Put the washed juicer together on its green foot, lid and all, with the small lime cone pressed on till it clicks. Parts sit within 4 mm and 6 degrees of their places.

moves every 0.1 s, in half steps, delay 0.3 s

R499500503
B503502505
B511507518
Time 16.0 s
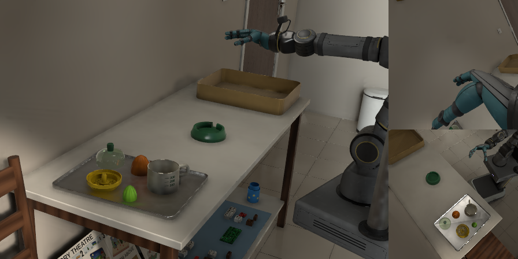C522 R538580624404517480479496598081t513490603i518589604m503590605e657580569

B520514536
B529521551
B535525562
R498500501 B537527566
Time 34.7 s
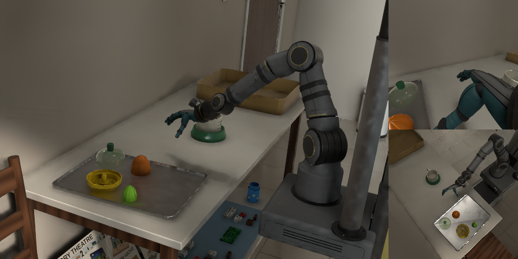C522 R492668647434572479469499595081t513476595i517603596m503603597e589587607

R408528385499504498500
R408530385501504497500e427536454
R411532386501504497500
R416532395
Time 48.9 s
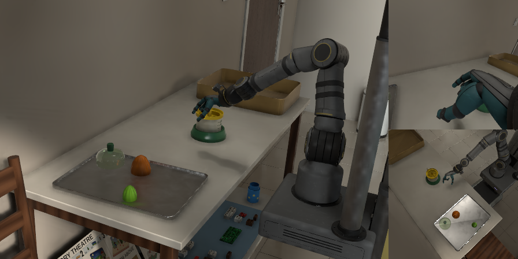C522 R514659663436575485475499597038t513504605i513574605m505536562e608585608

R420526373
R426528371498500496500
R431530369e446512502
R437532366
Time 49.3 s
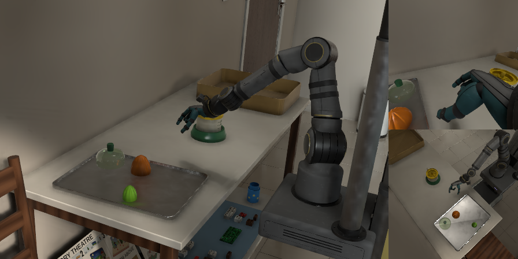C522 R500662642436576484475499597038t513504605i513574605m505536562e599583602

R444536363501500497500
R450538362
R456542362
R463544361499500498500
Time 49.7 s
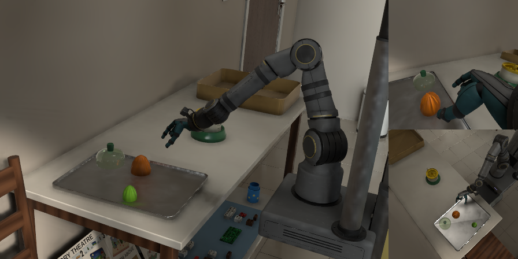C522 R489667621437576484475500597038t513504605i513574605m505536562e590584601

R466546369
R469544380499500498500e421548495
R472538403
R477528429499498498500
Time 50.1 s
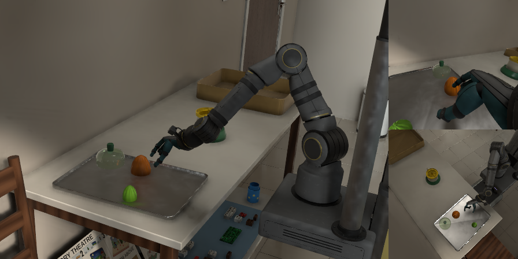C522 R482674599438577484475500597038t513504605i513574605m505536563e578589602

R485516456
hold
R497502493500500500500
hold
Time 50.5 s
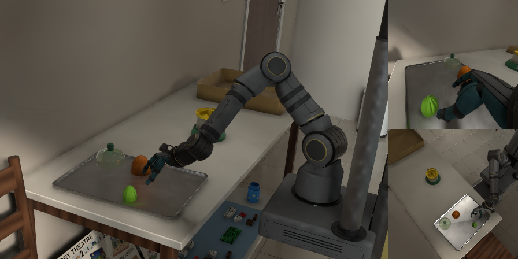C522 R478680583439578484475500597038t513504605i513574605m505536563e567596601

hold
hold
hold
hold
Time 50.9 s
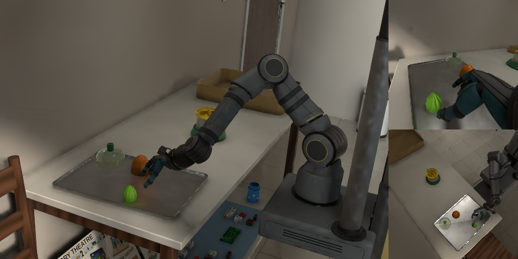C522 R478680582439578484475500597038t513504605i513574605m505536563e565597600

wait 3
R487516499
R472534497
R460554494
R455560492
R461554491
R471540493
R483524497
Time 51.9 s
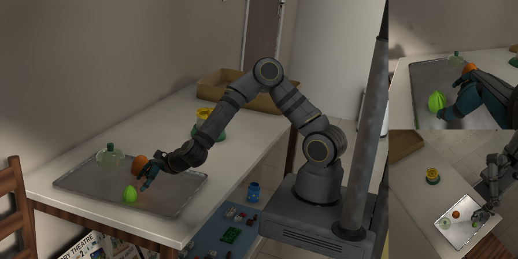C522 R474685581439578484475500597038t513504605i513574605m505536563e561601600

hold
hold
hold
hold
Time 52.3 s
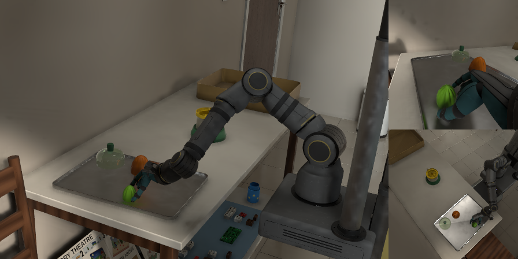C522 R469692580439578484475500597038t513504605i513574605m505536563e555608599

Rt500504500i500495500
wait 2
Rt500503500i500495500
Rt500503500i500495500
Rt500503500i500495500
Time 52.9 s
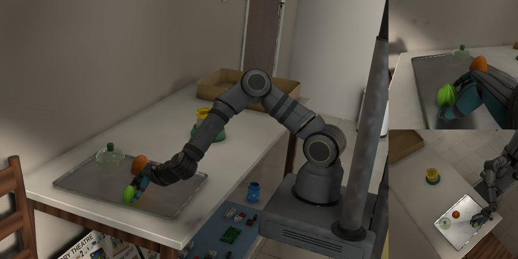C522 R468693580439578484475500597035t513507605i513571605m505536562e554609599

Rt500504500i500495500
Rt500504500i500495500
Rt500500499i500499500
Rt500504499i500495499m500500499
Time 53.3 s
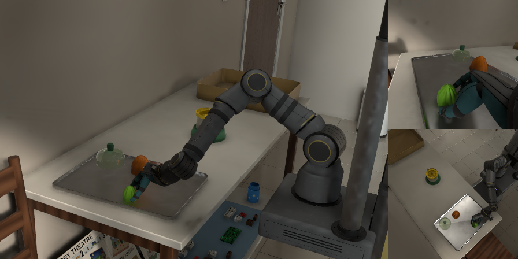C522 R468693580439578484475500597028t513511605i513565605m505536563e555609599

Rt501510499i501490498m500500497
Rt501514498i502486497
R501486502m500500497
R501462502t501515498i502486497m500500497
R509440520i501486497
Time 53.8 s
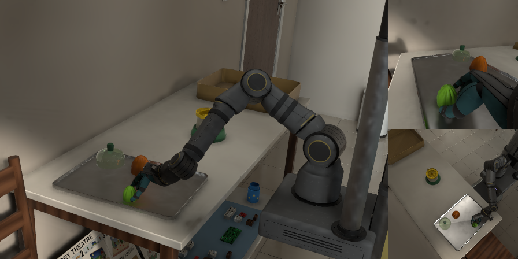C522 R468693580439578484475500597026t513511604i513563605m505537562e555609599

R525432552m500500497e554446524
R540438585
R553454610t500512499i501488498m500500497
R558466621t500508499i501492499
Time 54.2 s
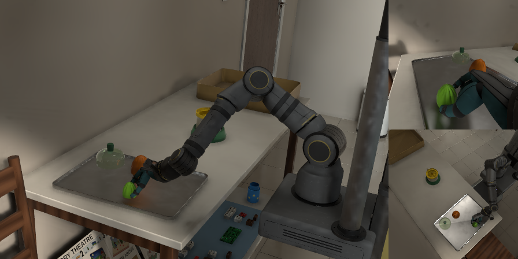C522 R468688580439578484475500597025t513512604i513562605m505537558e557606599

R563474627t500507499i501493499
R564476629t501506499i501494499m500501499
R564478631t501508499i501492499e579464515
R564478629e576470513
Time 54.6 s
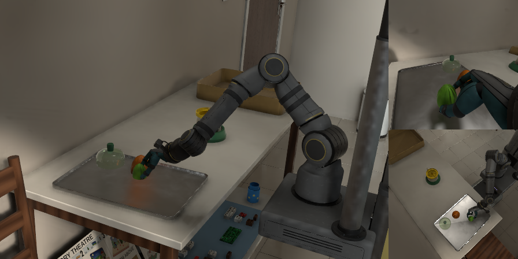C522 R475680595439578484474500597025t513512604i513562605m505537555e568596604

R562478630t500509499
R562478630m500500499
R562478630
R564478629
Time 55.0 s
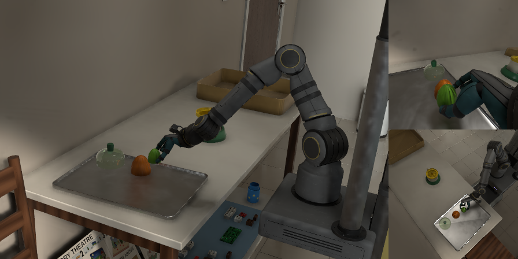C522 R485676616439578484474500597026t513512604i513563605m505537554e581590607

R564478629
R564478631
R564478629
R562476630
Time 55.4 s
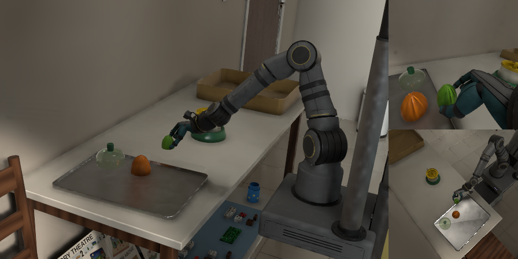C522 R495673637439578484474500597026t512512604i513563605m505537553e591587608

R562476630
R562476630
R564478629
R564478629
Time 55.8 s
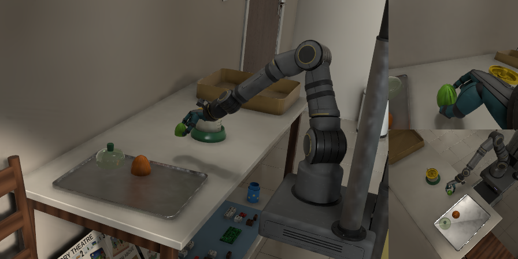C522 R505669657439578484474500597026t512512604i513563605m505537553e598587611

R564478629
R562478630
R561478628e497536538
R558480621
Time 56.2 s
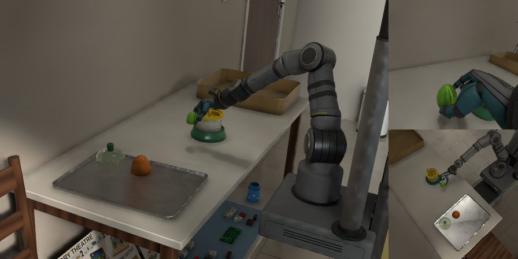C522 R515665678439578484474500597026t512512604i513563605m505537553e602590616

R552484608
R542494586
R528506560
R517512534
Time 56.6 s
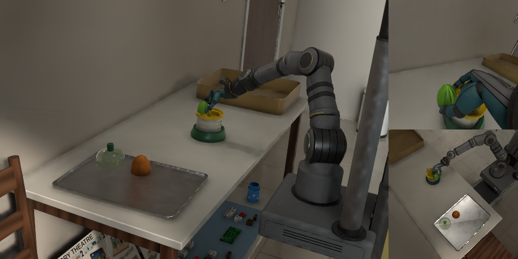C522 R524662699439578483474501597026t512512604i513563605m505537553e602596622

R507510516
hold
hold
hold
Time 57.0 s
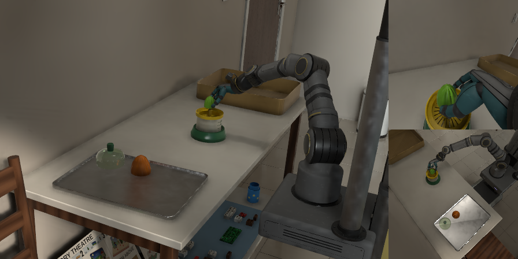C522 R530662710439578483474500597026t512512604i513563605m505537553e602602628

hold
hold
Rt502509499
R497500499
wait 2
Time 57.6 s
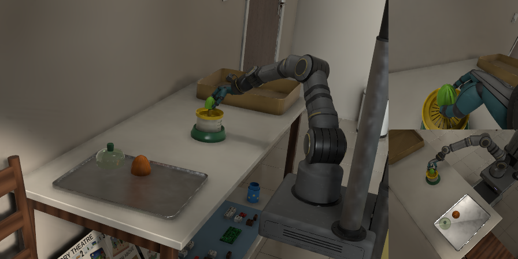C522 R530663711439578484475500597026t512512604i513563605m505537553e602602628

R500504500503500501500
R500510500504500500500
R501514502
R498518501
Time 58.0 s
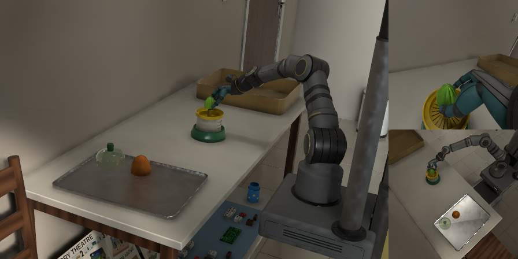C522 R530663711439578484474500597026t514512604i513563605m505537553e602602628

R500522500
R500526500
R500528500
R500530500t500509499i501491498
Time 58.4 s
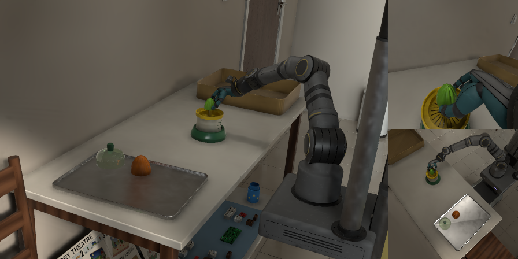C522 R530665711439578485475498597026t514512604i513563605m505537553e603603629

R500526500
R500520500
hold
Rt499507500i500494500
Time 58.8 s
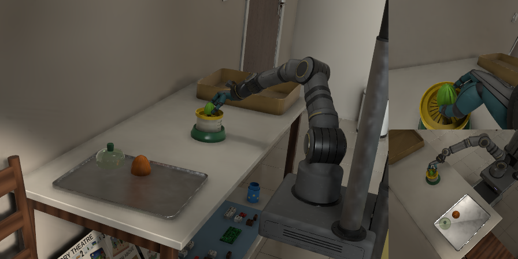C522 R530669711439578485474498597026t514512604i513563605m505537553e603605630

Rm500500501
hold
Ri501493499
Ri501492498m500500501
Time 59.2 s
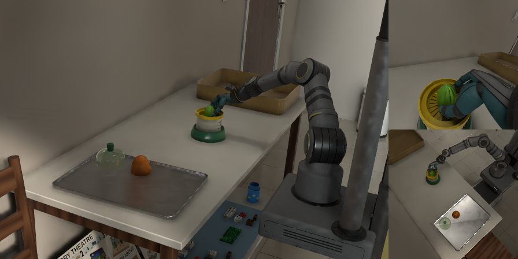C522 R530672711439578485475498597026t513512604i513563605m505537553e604606631

R498502501t500514498i502486497
R497506499t501522495i503478494
R497512499t500517497i502484496m500500499
R497518499t500520496i502481495
R498522501t500523495i502477493
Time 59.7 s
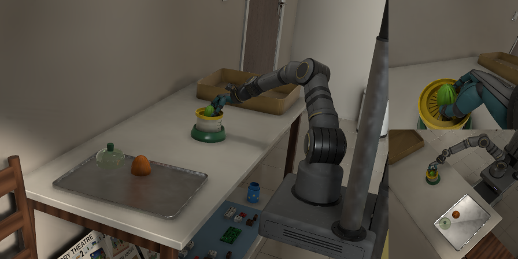C522 R530672711439578485475498597026t513512605i513562605m505537554e604606631

R498526501500500500500t500527493i503474491
R497528499t500530491i503471489
Rt500533489i504469488
R495514498t500535489i500468487
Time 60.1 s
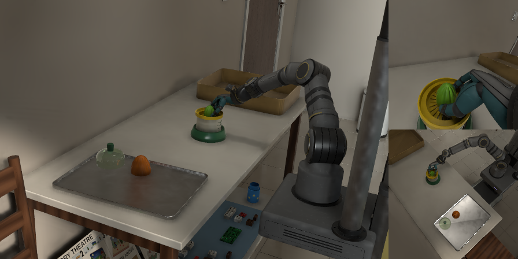C522 R530672711439578486474498597024t514513605i513562605m505537553e604607632

R491500495t503533489i495468486
R492490497t504532489
R495484498
R495482498
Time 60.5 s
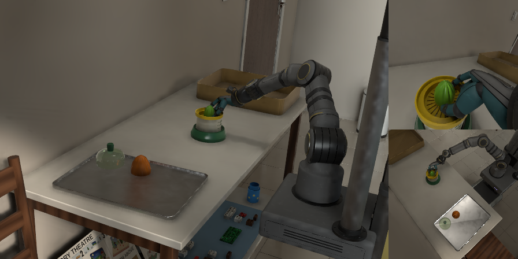C522 R531674712438578486475498597022t512515604i517561605m505537553e605608632

R497484499t506533489
Rt505526493i503474491m500501499
Rt504518496i502482495m500501498
Rt503515497i503486497
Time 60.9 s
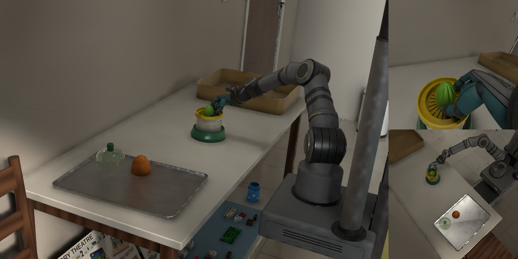C522 R530672711439578485474498597022t511515604i513561605m505537553e604607631

Rt502515497
Rt501515497m500500501
hold
Rt501514498i501486497
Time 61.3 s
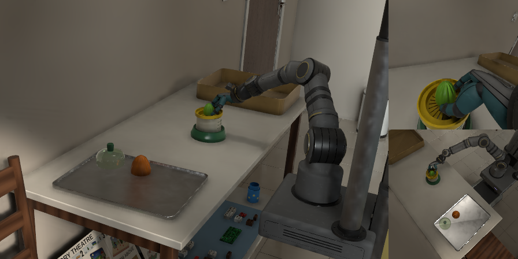C522 R530671711439578486475498597024t514514604i512561605m505538552e604606631

R503500501499500503500t501511499i501489498
R505500502498500505500t500510499i500490498
R505502502t501509499i501492499
R505504502t501508499
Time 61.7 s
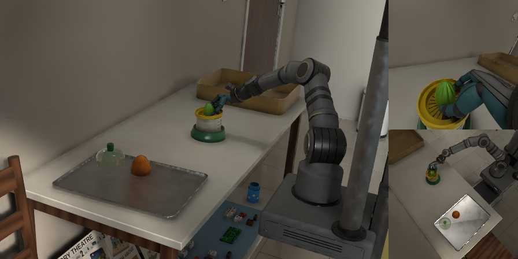C522 R530671711439578486475498597024t514514604i513561605m505538553e604606631

Rt500507499i501493499
R500502500m500499500
Ri501494499m500499501
Rt500506499
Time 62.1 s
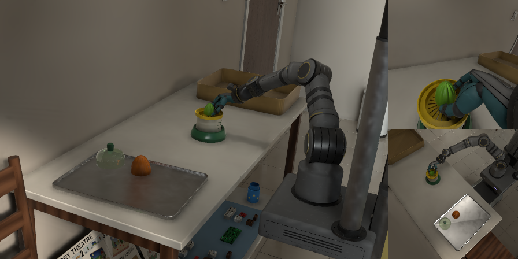C522 R531671712437576485475498597025t514513605i513562605m505538553e605607632

hold
Rm500500501
Rt500503500i500497500
Rt500501500i499500500m500500499
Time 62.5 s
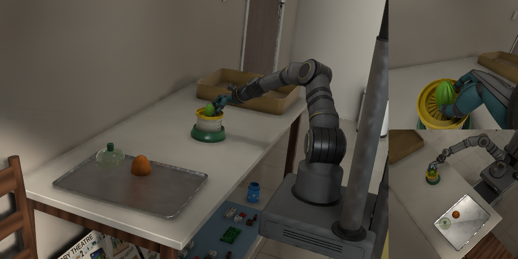C522 R531671712437576485475498597024t513513604i513562605m505537553e605607632

Rt500499500i500501500m500500499
Rt500498500i500502500
Rt500498500i500502500
Rt500497500i500503500
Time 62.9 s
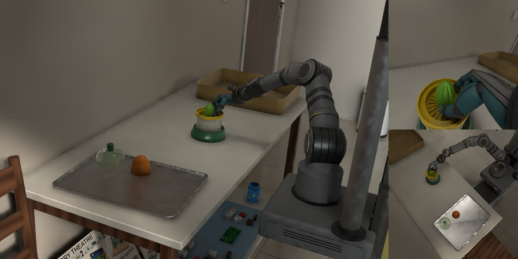C522 R531671712437576485475498597026t513512604i512563605m505537554e605607632

Rt500493500i500509500m500499504
Rt500495500m500500505
Rm500500506
Rm500500505
